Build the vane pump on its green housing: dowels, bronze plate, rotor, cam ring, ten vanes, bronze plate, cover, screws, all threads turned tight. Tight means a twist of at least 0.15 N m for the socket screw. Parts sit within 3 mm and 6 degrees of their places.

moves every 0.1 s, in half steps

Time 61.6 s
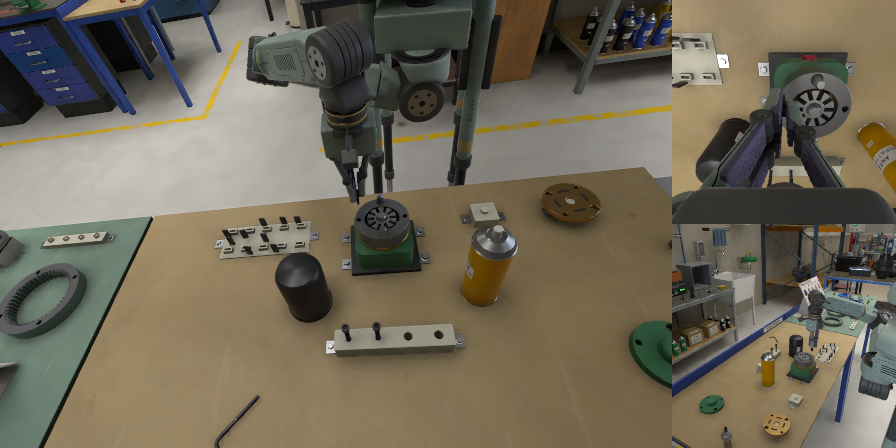C549 R494612362500600500600500504003e451580436

R549506496499450498500
R538516497500460500500e502500479
R524522496500474500500e503490497
R513522499500488500500e502490505
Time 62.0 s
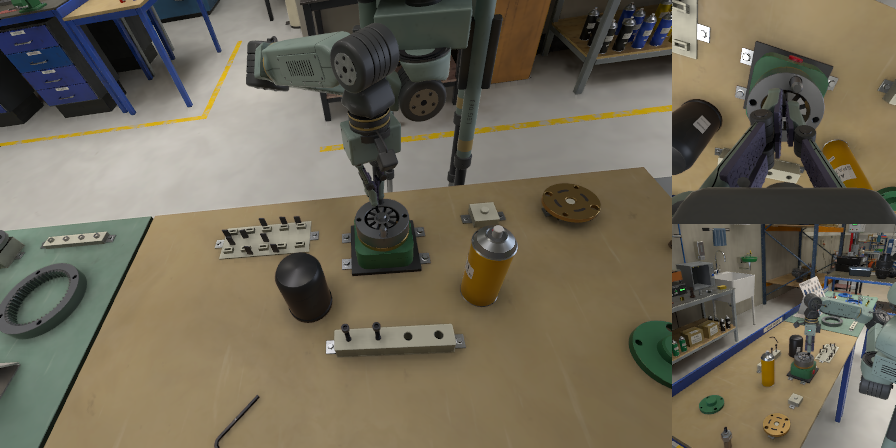C549 R502615362500600500596500529003e451580431

R504514500499496498500e501498506
hold
hold
hold
R500506500
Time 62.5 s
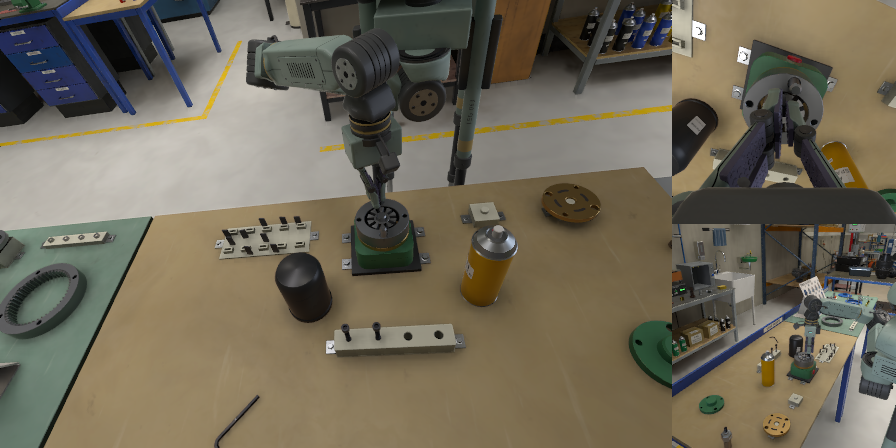C549 R502616362500600500596500529003e451580432

R500510500
R500512500
R500512500
R500512500
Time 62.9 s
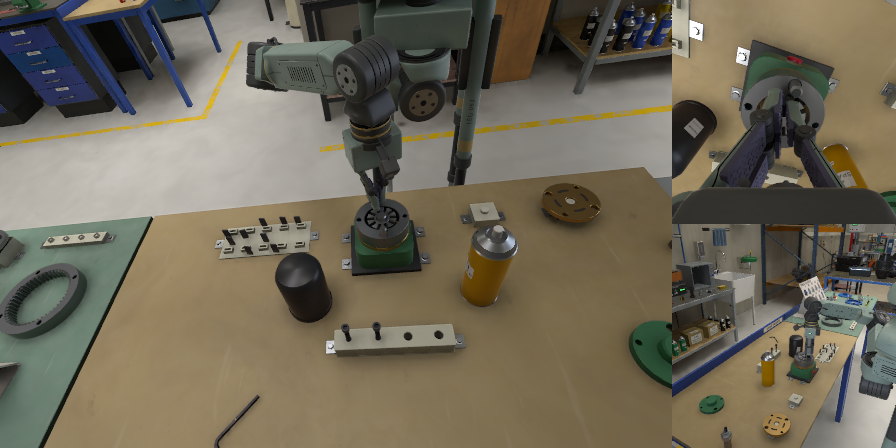C549 R502618362500600500596500529003e451581432

R500512500
R500512500
R500508500
hold
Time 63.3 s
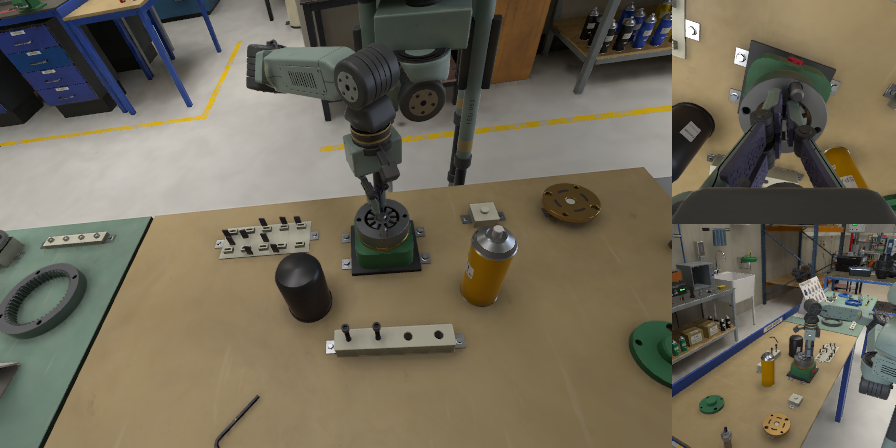C549 R502621362500600500596500529003e450582432

hold
R500500500500500500510
R500500500500500500507
hold
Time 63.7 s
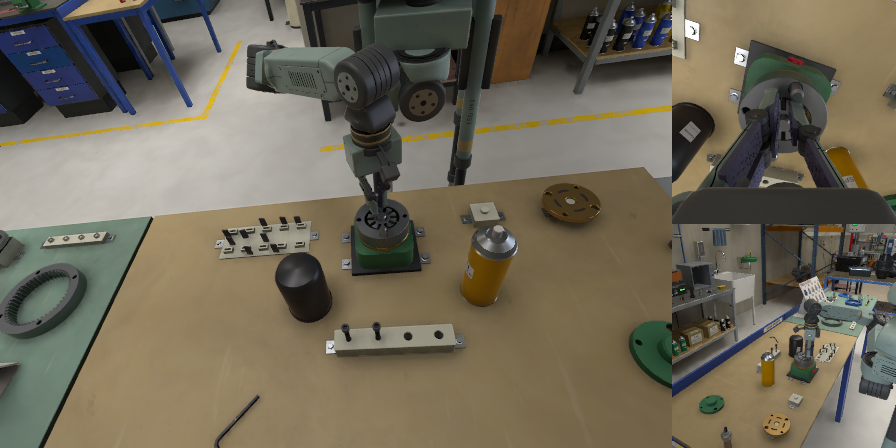C549 R502621362500600500596500529013e450582432

hold
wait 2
R500496500
R500484500
R497472499
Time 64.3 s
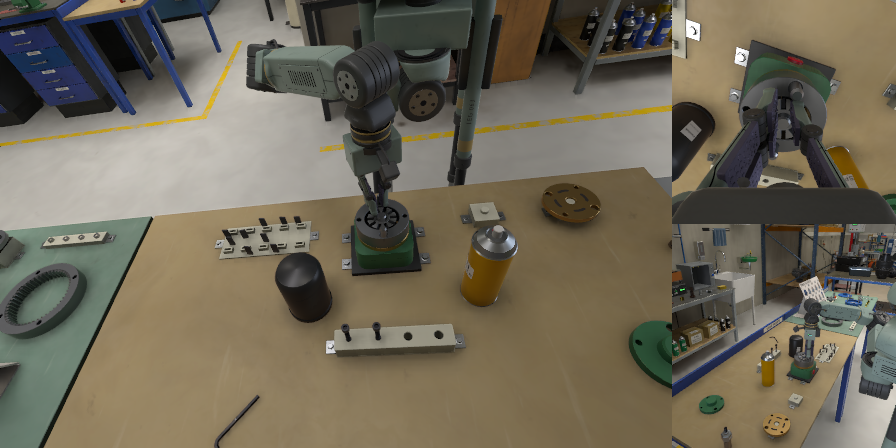C549 R502619362500600500596500529013e451582432

R487464499500496500500
R471466499500490500504
R449476498500482500500
R429488496500474500500e496502530
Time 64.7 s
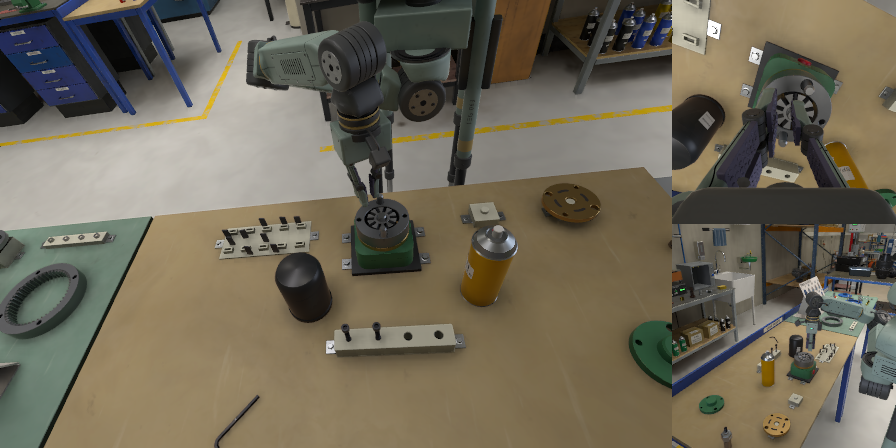C549 R496613361500600500593500536016e450582434

R409500496501466502500e497496543
R394508496501458502500e498496549
R383518497500454500500e498500545
R378524497500452500500e496508537
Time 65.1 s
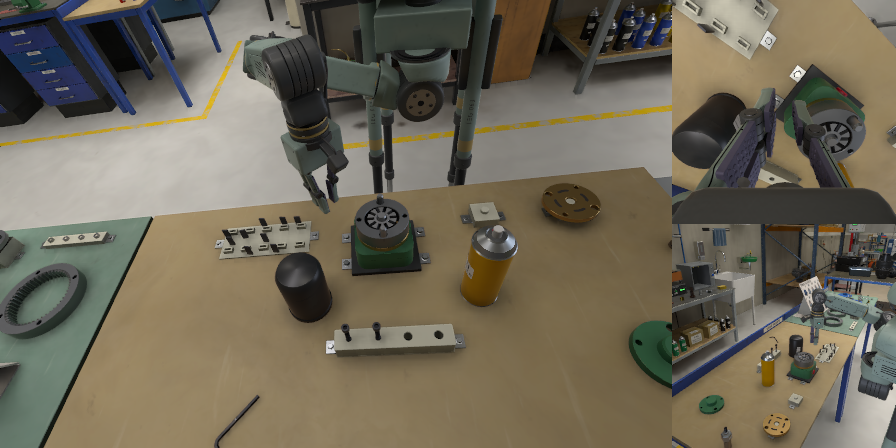C549 R475614361501600500580499560017e450581443

R377530497499450503500e492522526
R376536496499450503500e494516522
R380542496498450501500e493520514
R385546496499452503500e493522503
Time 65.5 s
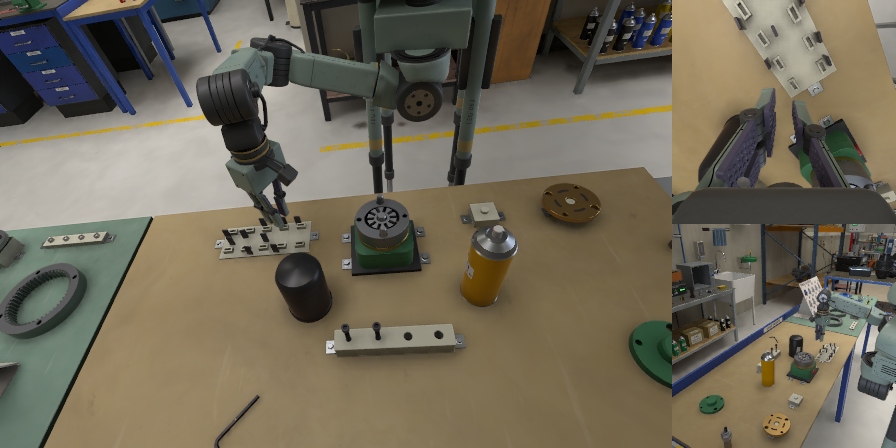C549 R450621360501600500554500584017e449585447

R400548496501458502500e496512502
R415548496501462502500e497510497
R436544498499470503500
R455542498499478503500
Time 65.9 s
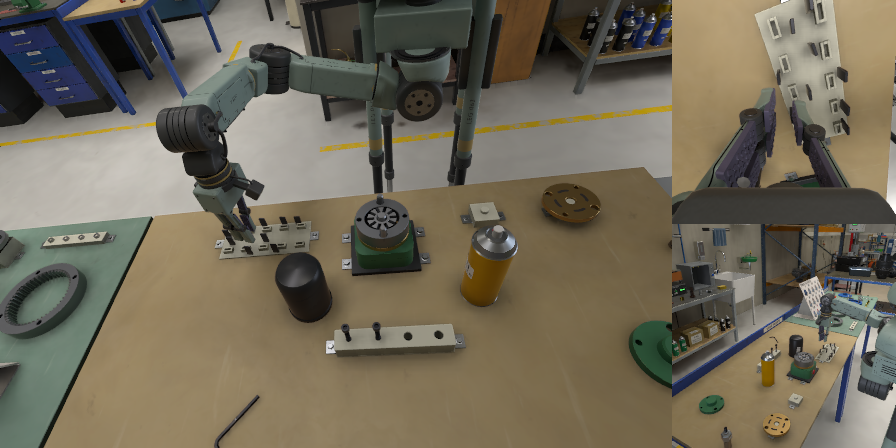C549 R432631360501600501530499596017e447589446

R475534498498488501500
R488526499
R496514500
hold
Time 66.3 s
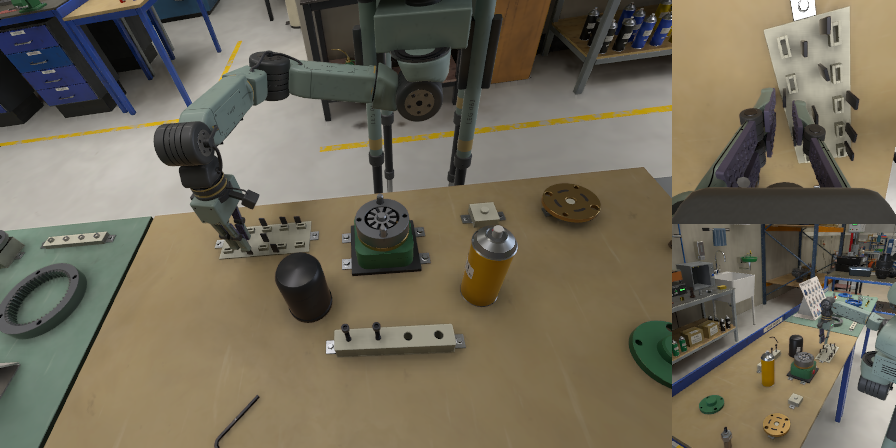C549 R428636360500600500524500597017e446592446

hold
R500510500
R500520500500498500500
R501526502
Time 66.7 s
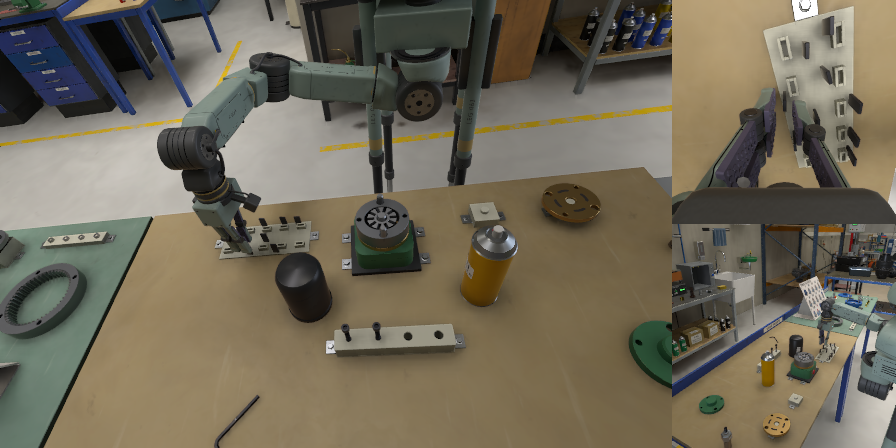C549 R428639359500600500524500597017e446593447

R501522502500500500483
R500514500
hold
hold
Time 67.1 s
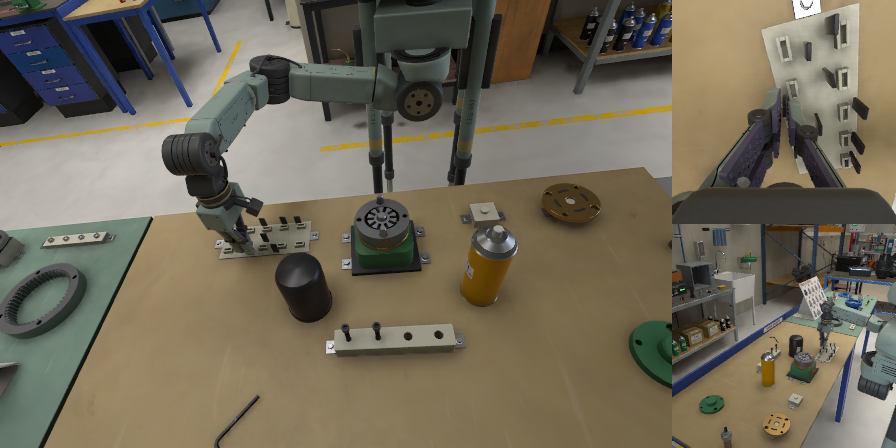C549 R428641360500600500524500597004e446595447

hold
hold
hold
hold
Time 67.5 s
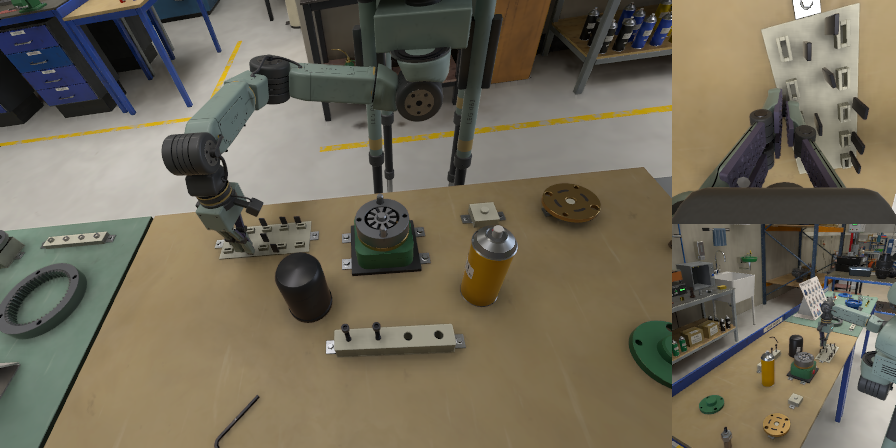C549 R428641360500600500524500597003e446594447

R500498500
R500486500
R503472501
R513460499500508500500
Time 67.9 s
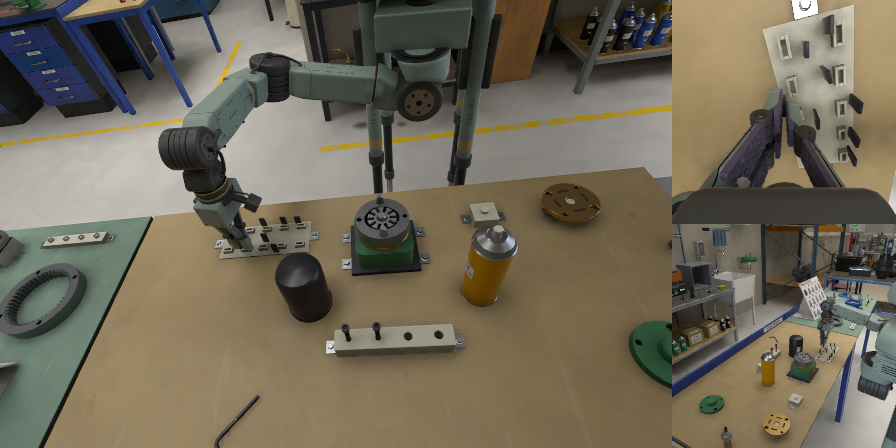C549 R428638360500600500524500597003e446593447

R527454497500518500500
R543452494500532500500
R559454494500544500500
R573456492502552499500
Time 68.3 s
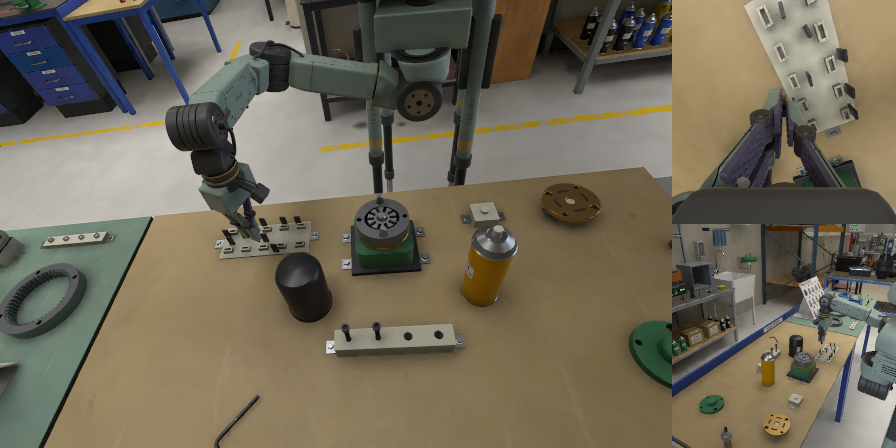C549 R438628358500600500548501588003e448587446

R583456490502558499500
R591458488500562500500
R595460489499564498500
R595464489499564498500e512474484
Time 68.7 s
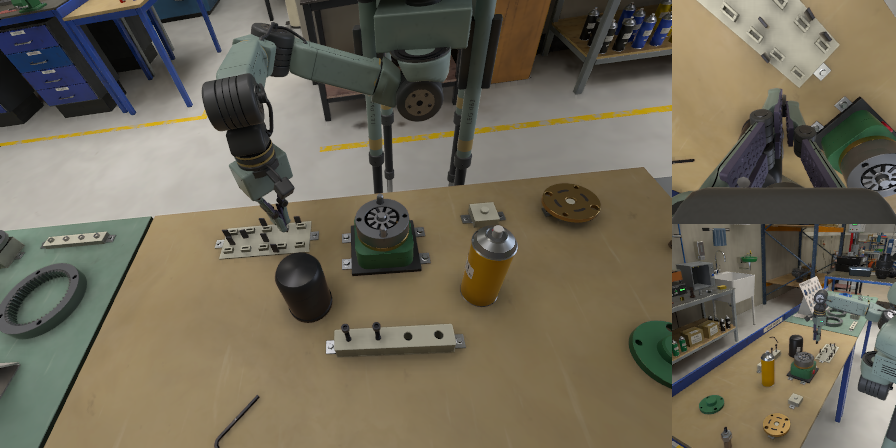C549 R457619356499600500581500559003e452577445

R597468488499564498500e503496472
R597472488499564498500e503498466
R598474490499564498500e510480469
R598478490500564500500e512482462
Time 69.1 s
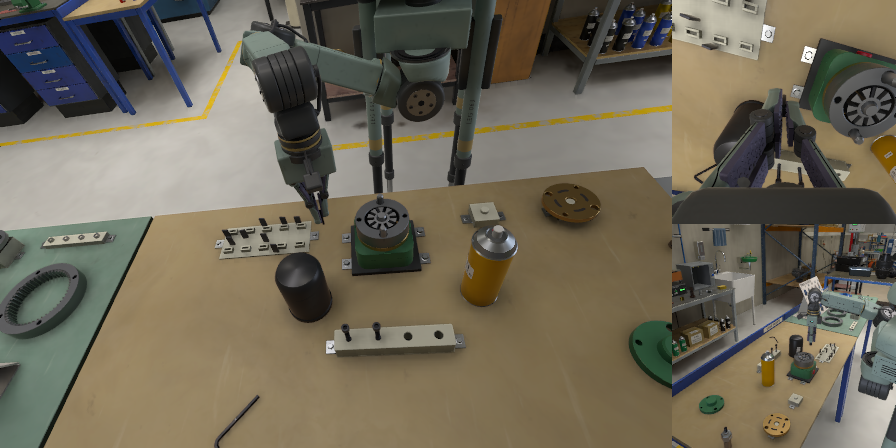C549 R478614354499600500599501517003e453574439

R595484489500562500500e514480461
R587492488501556497500e510492458
R581498491499550498500e509494461
R564506492499540498500e504506463
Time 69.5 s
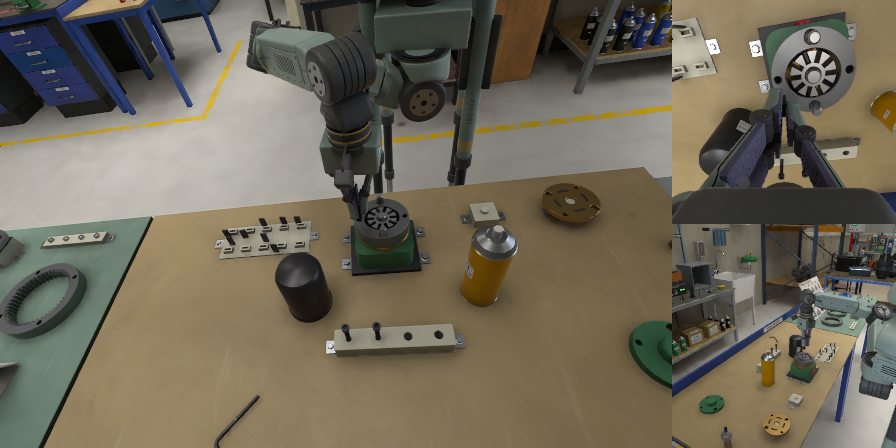C549 R495612352499600500598501479003e455572431

R552512495500530500500e499514468
R533520496500520500500e496518476
R516522497e498510490
R506514499
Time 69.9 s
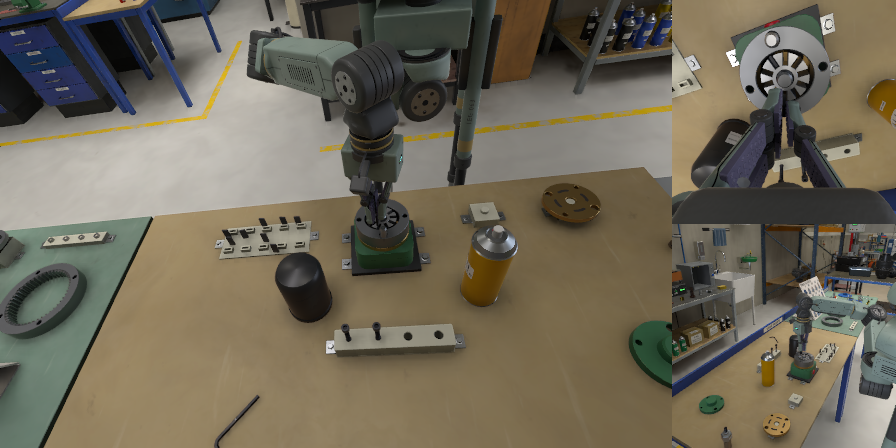C549 R501616351499600500595501468003e455574426

hold
R500500500499500498500
hold
hold
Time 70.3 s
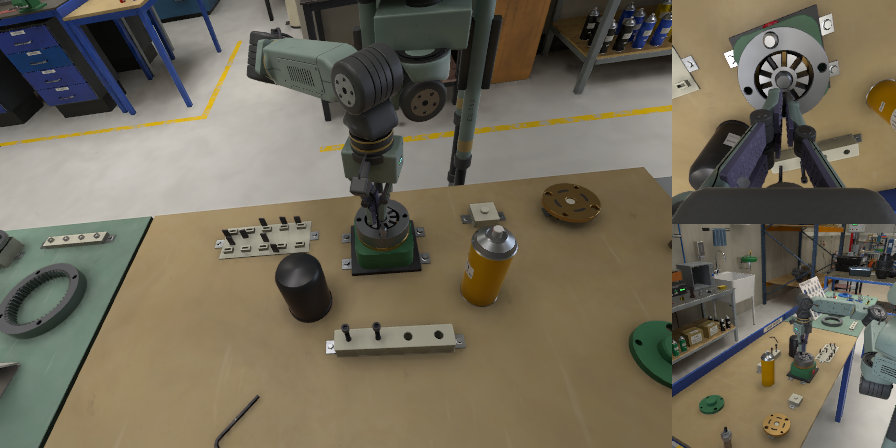C549 R502616351500600500595500468003e455574426

R502504499
R502508499
R502512499
R500512500
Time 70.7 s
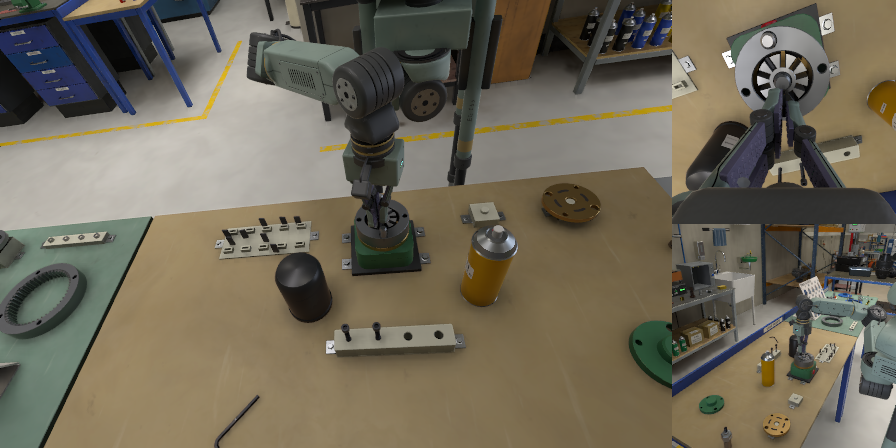C549 R502618351500600500595500468003e455575426

R500512500
R500500500
hold
hold
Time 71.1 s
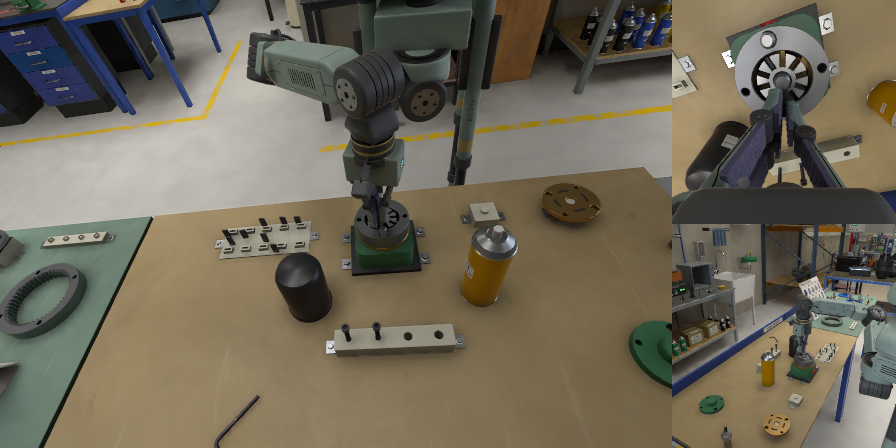C549 R502618351500600500595500468003e455575426

hold
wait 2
R497498499
R497494499
R500492500
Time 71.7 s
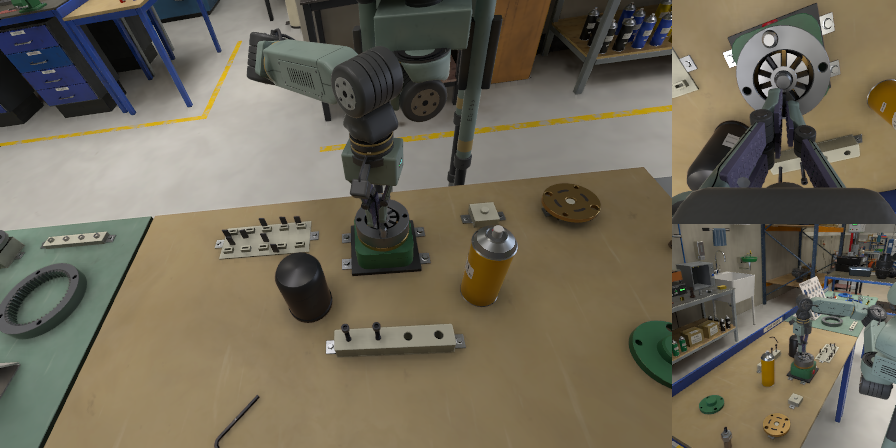C549 R502617351500600500595500468003e455575426

R502498499
R502508499
R500512500
R500512500
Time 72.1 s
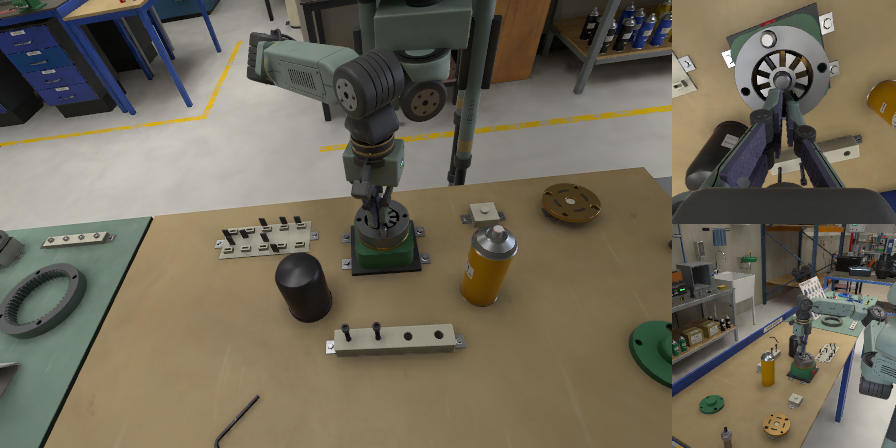C549 R502618351500600499595500468003e455575426

R500514500
R500500500
hold
hold
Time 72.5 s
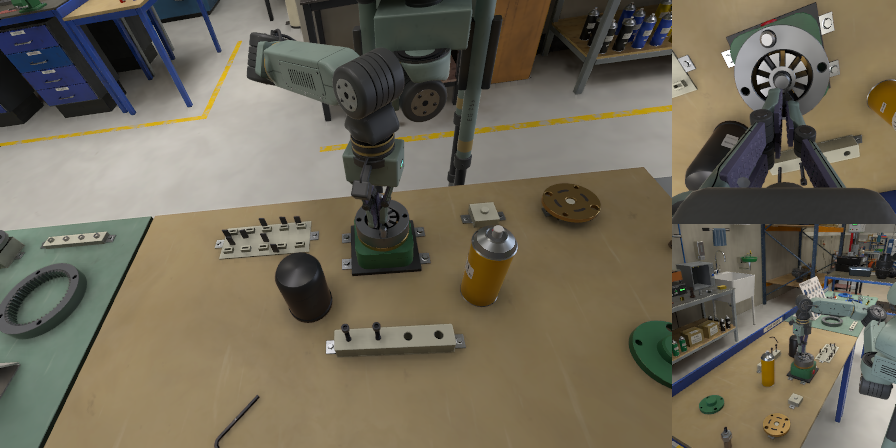C549 R502618350500600500595500468003e455575426

hold
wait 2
R500498500
R500494500
R498492501
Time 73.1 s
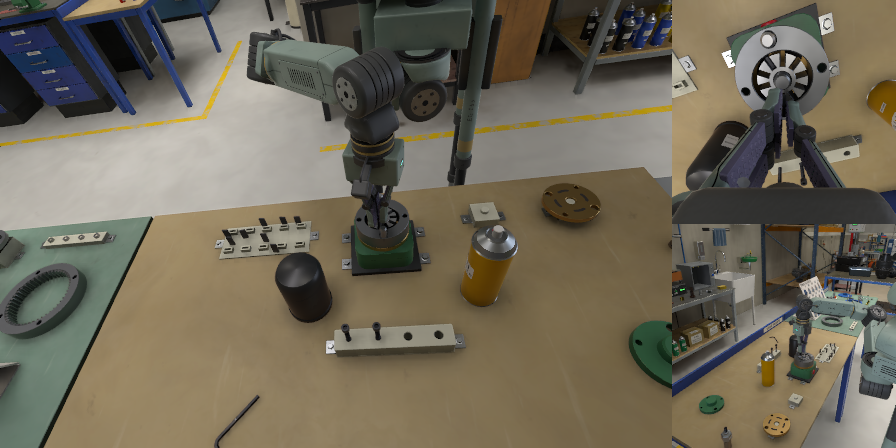C549 R502617351500600500595500468003e455575426

R496500502
R496508502
R496512502503500501500
R498512501
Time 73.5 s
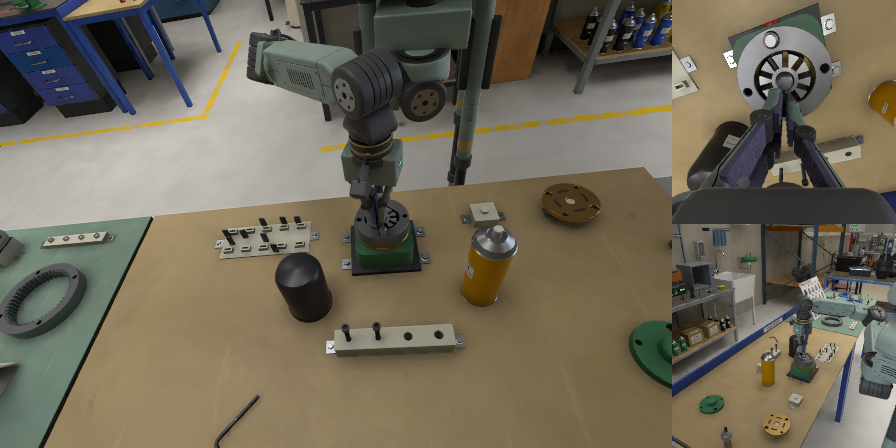C549 R501618351500600500595500468003e455575426

R500512500
R500512500
R500510500
hold
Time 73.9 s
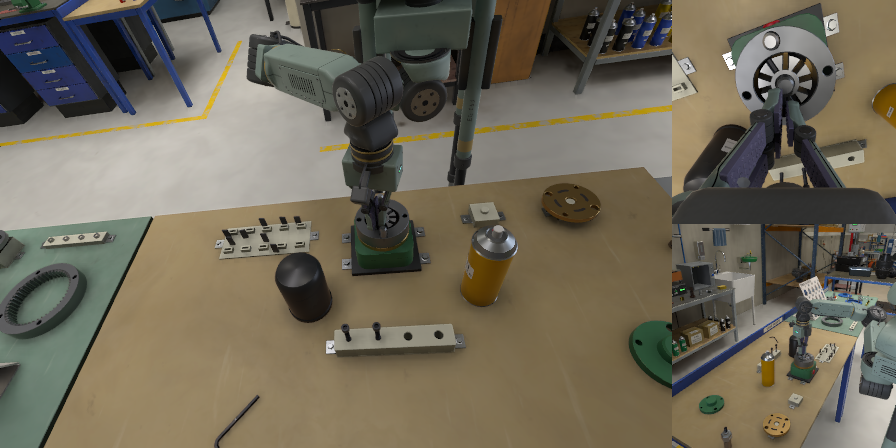C549 R501620351500600501595501468003e454576426

R500502500
hold
hold
R500500500500500500510
R500500500500500500507
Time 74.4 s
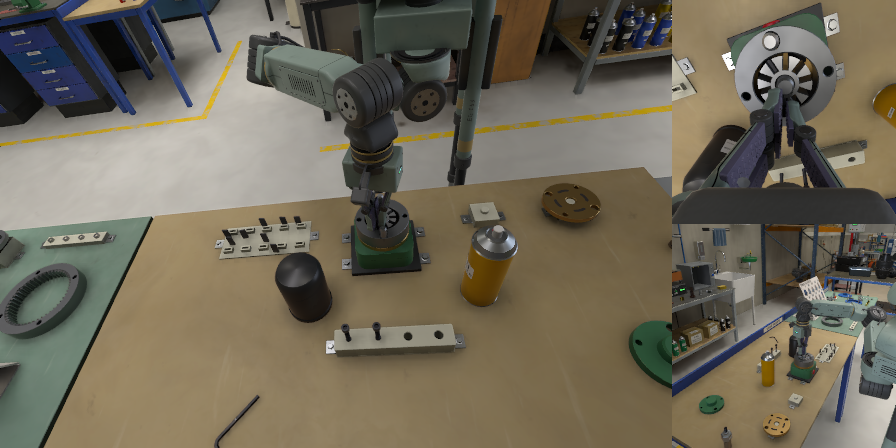C549 R501621351500600501595501468006e454576426

hold
hold
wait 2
R500496500
R500484500
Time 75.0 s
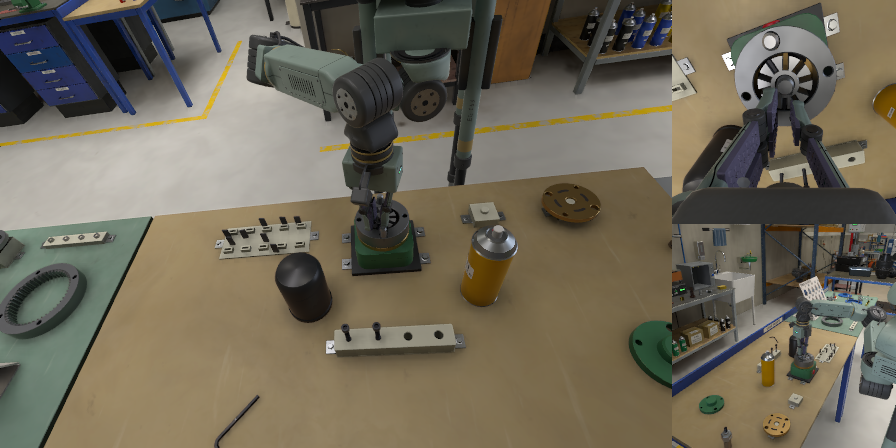C549 R501620351500600501595501468013e454576426

R497470499
R487464501500492500500
R476466504500482500504
R461476506500470500500
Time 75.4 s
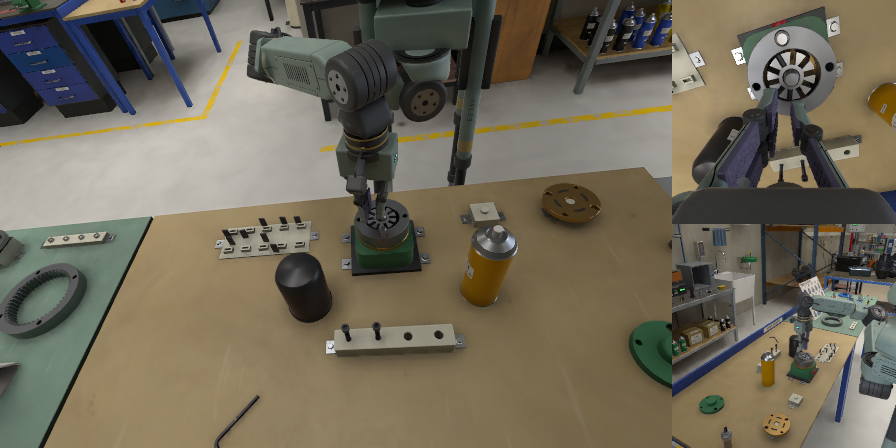C549 R499614351500600501596501474013e455575427

R449488507500458500500
R434500509500446500500
R422508512500438500500e481530532
R418514512500434500500e486522537
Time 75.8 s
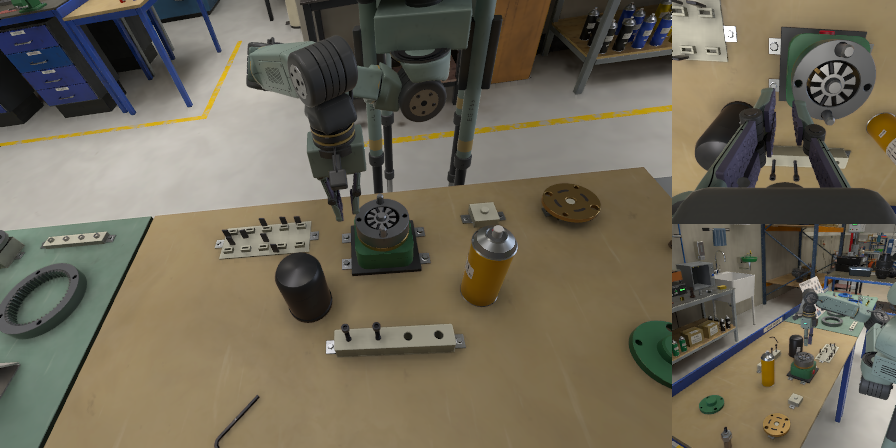C549 R486613353500600500600500510017e451581431

R422518510500436500500e491510539
R422522512500434500500e492512536
R422526512500434500500e495506537
R422530512501434502500e495510533
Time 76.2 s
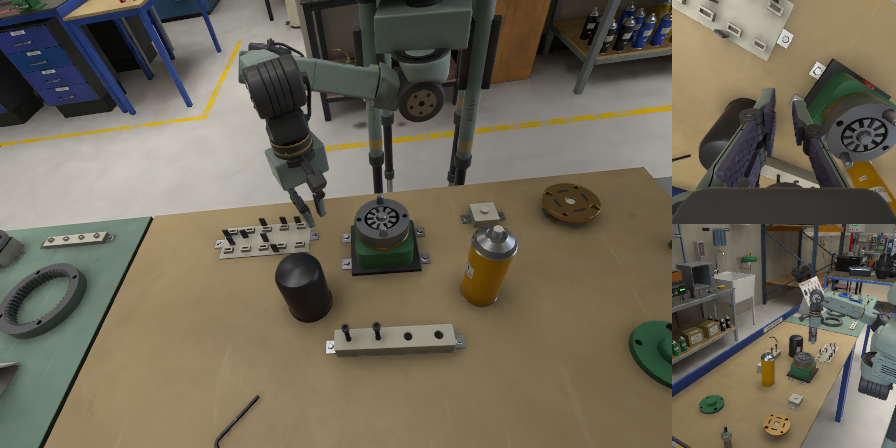C549 R470617356501600500585499553017e449584439

R422532512501432502500e497504532
R426536511500432500500e496510530
R428538510500434500500e494518520
R438540508500440500500e495514519
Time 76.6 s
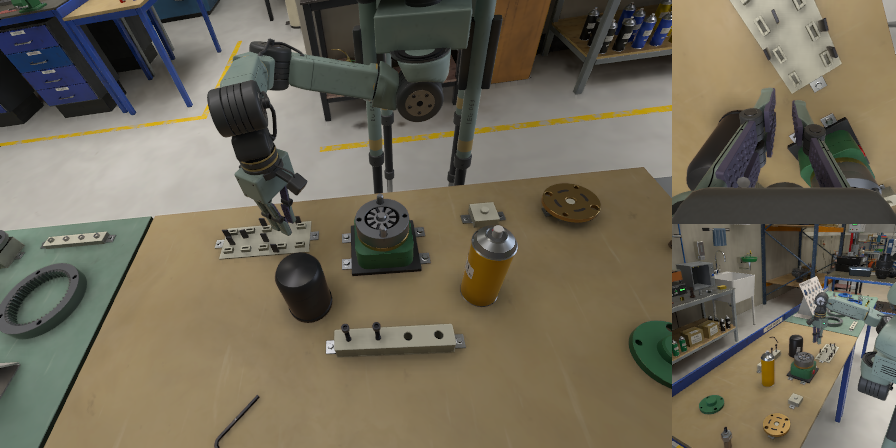C549 R454625358500600501551499586017e448586445

R447540508500446500500e496512517
R458540508499454503500e495518513
R469538505499464503500
R481532502500478500500
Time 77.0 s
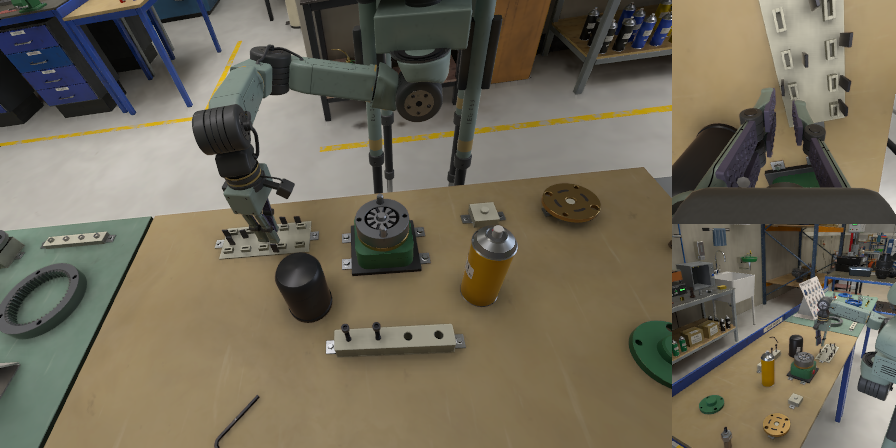C549 R445633359500600500520500598017e447590448

R490524502500488500500
R496512502
R500504500
hold
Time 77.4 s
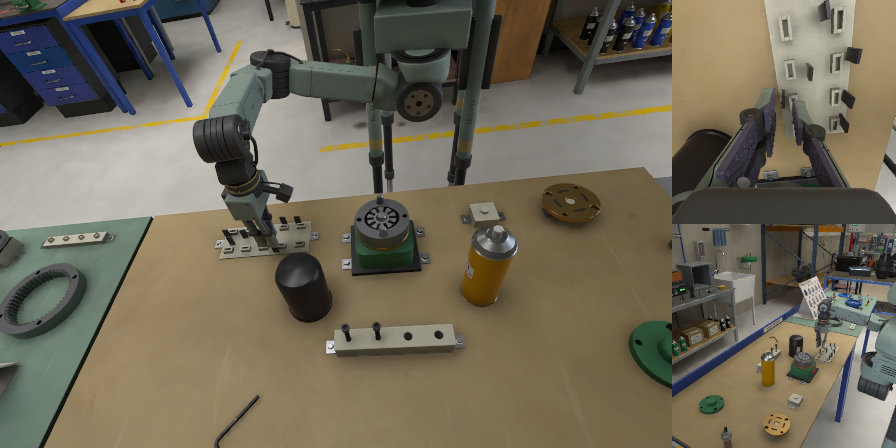C549 R443636360500600500515500599017e447592448

hold
R502512499
R502522499
R500526500
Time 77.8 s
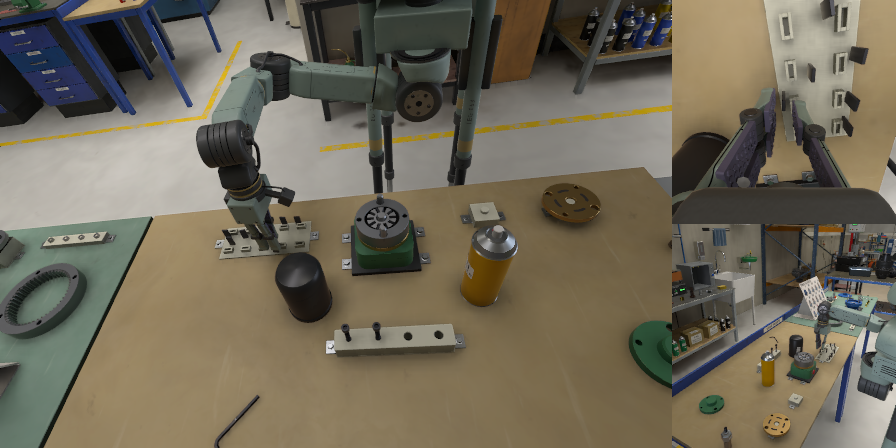C549 R444639359500600500515500599017e446593448

R500520500500500500483
R500512500
hold
hold
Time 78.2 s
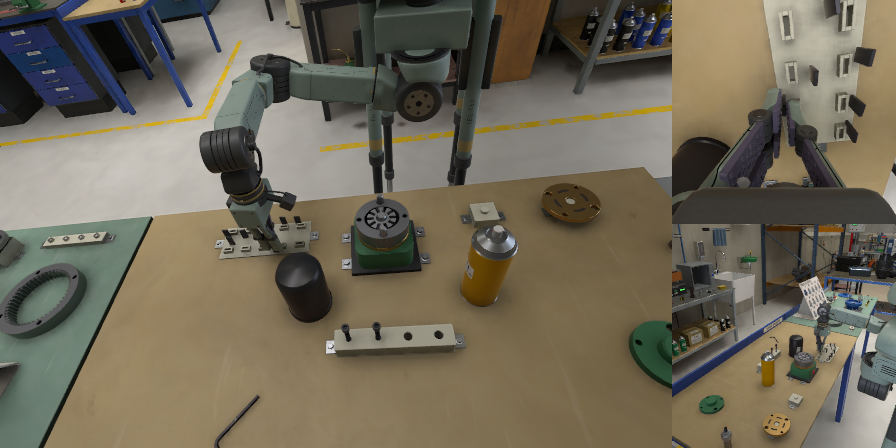C549 R444641359500600500515500599004e446595448

hold
hold
hold
hold
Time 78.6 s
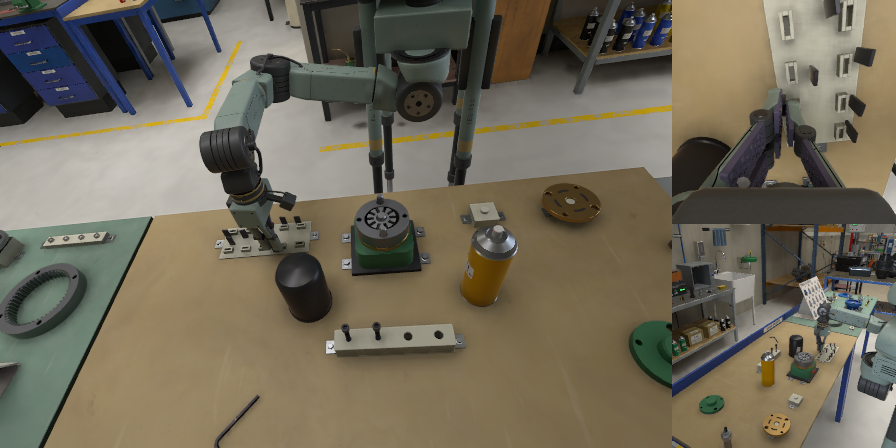C549 R444641359500600500515500599003e446595448

R500498500
R500488500
R503472501500498500500
R512458501500490500500
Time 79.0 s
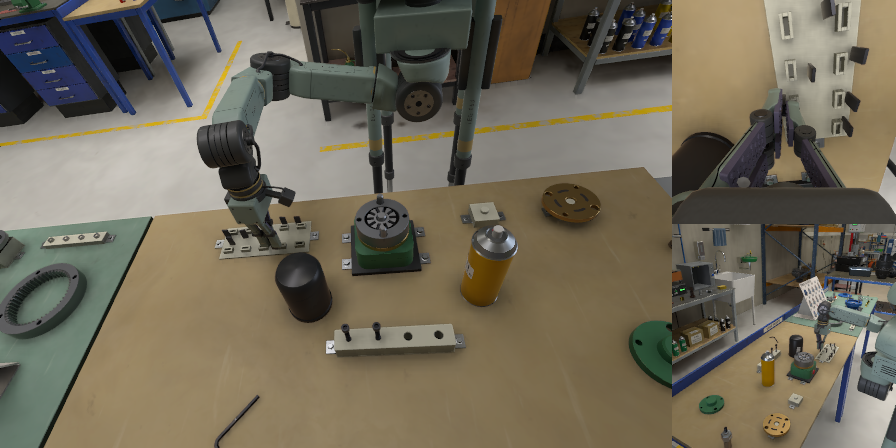C549 R444638360500600500514500599003e446593448

R524450500500482500500
R539444500500468500500
R553444501500458500500
R571442502501448497500
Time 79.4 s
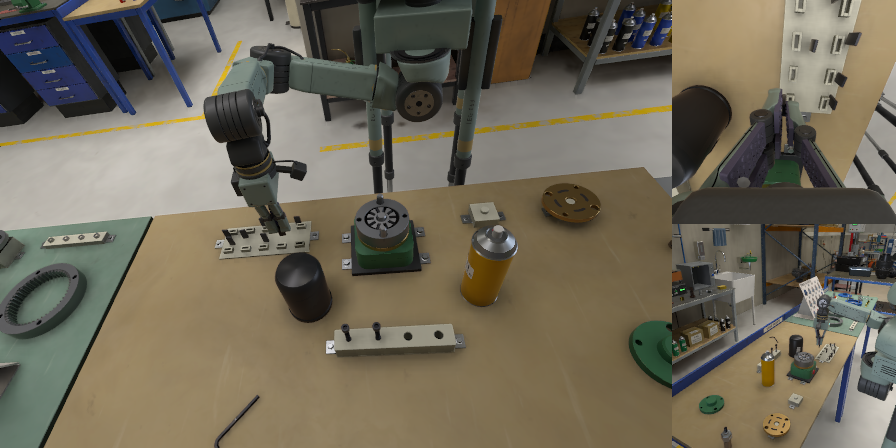C549 R453626360499600500489500599003e447589447

R584442502502444499500e513460490
R591444504502440499500e518448490
R596446506502438499500e515458485
R600452504501438497500e508478474
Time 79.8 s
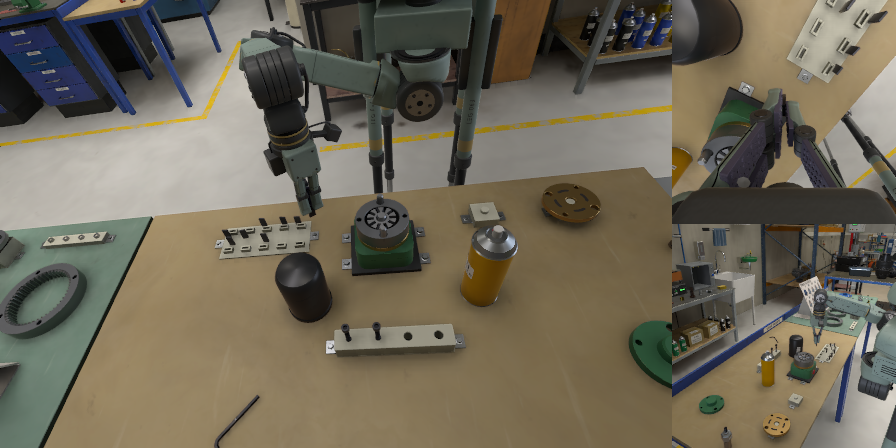C549 R472614361499600500448499586003e450580445

R602460503501438497500e506488464
R606468502501438497500
R604476503500440500500
R595492502499446498500
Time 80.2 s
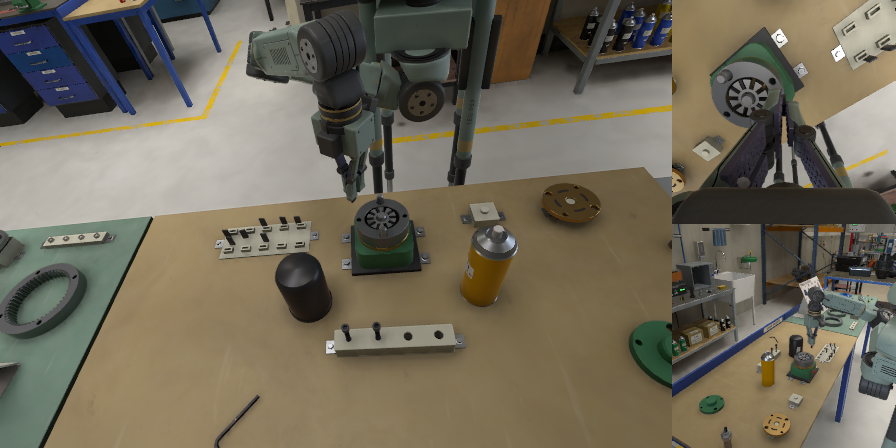C549 R493608361499600500417499556003e452578436

R578508503501456497500
R560524502501464497500
R539532500500472500500
R520532500500484500500
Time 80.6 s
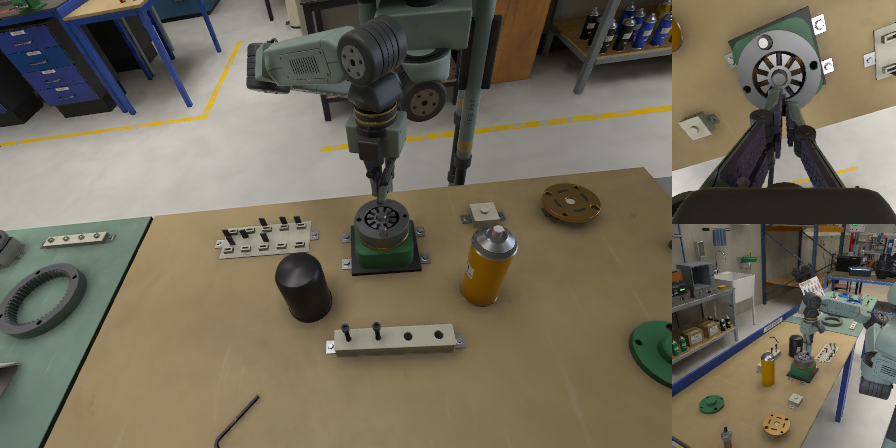C549 R504613361499600500406499534003e452581429

R509528500499492498500e497510499
R503516501e498504505
R500506500500500500500e499502503
hold
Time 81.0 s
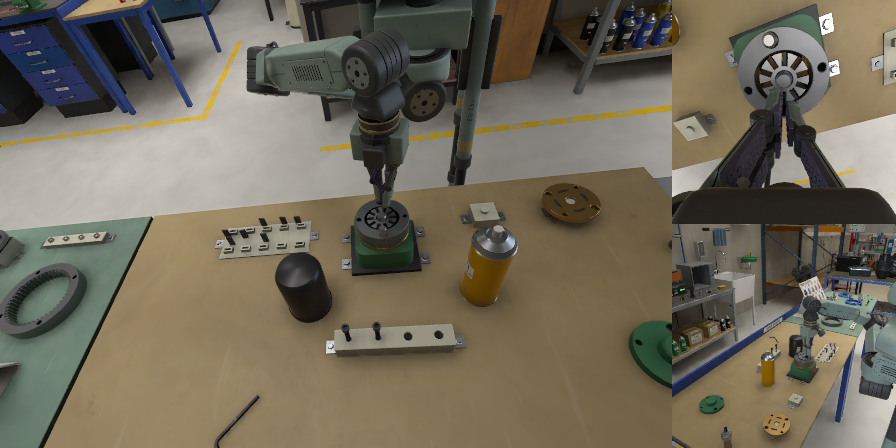C549 R505616361500600500405500533003e451582429

hold
hold
R500504500
R498510501
R498512501
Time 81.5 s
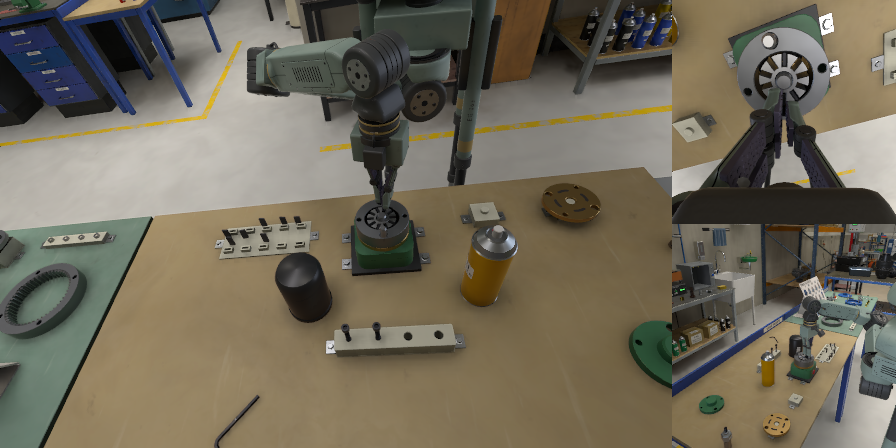C549 R505617361500600500406500533003e451583429

R500512500
R500512500
R500512500
R498512501
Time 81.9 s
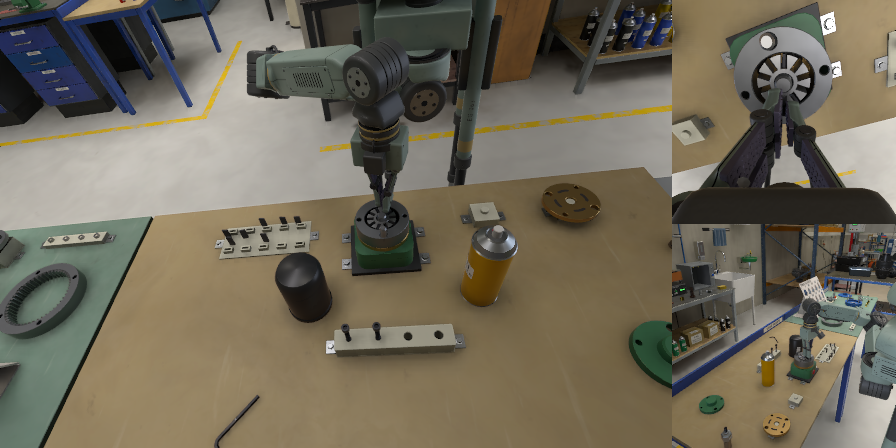C549 R505620361500600500406500533003e450584429

R500508500
R500504500
hold
hold
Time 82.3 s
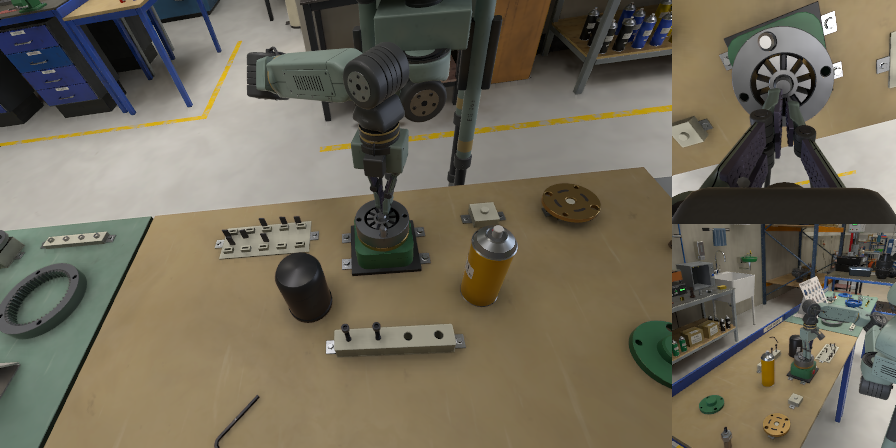C549 R505621362500600500406500533003e450585429

R500500500500500500510
R500500500500500500507
hold
hold
